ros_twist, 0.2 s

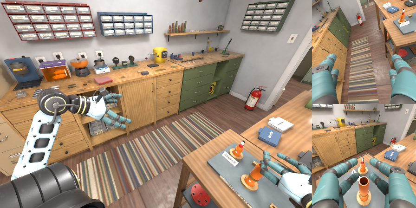R 539 -120 1060, 85 43 -31, 45 -89 0, 24, tips 19 -21 131, 19 19 131, -19 19 131, -19 -19 132. L 368 412 1132, 81 -20 -55, -44 -83 -35, 112, tips 19 66 131, 19 -66 131, -19 -66 131, -19 66 131. Base. Camera 124 53 1446, 66 49 -57, 59 -81 0

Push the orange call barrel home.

right_twist: {linear: {x: -0.074, y: -0.037, z: 0.073}, angular: {x: -0.15, y: 0.28, z: 0.00}}
right_gripper: {position: 0.060}
right_thumb: {thumb_x: 0.000, thumb_y: -0.020, thumb_z: 0.001}
right_index: {index_x: 0.000, index_y: 0.018, index_z: 0.001}
right_middle: {middle_x: 0.000, middle_y: 0.017, middle_z: 0.001}
right_ring: {ring_x: 0.000, ring_y: -0.017, ring_z: 0.001}
left_twist: {linear: {x: 0.000, y: 0.000, z: 0.000}, angular: {x: 0.00, y: 0.00, z: 0.00}}
left_gripper: {position: 0.112}
left_thumb: {thumb_x: 0.000, thumb_y: 0.000, thumb_z: 0.000}
left_index: {index_x: 0.000, index_y: 0.000, index_z: 0.000}
left_middle: {middle_x: 0.000, middle_y: 0.000, middle_z: 0.000}
left_ring: {ring_x: 0.000, ring_y: 0.000, ring_z: 0.000}
cmd_vel: {linear: {x: 0.000, y: 0.000}, angular: {z: 0.00}}
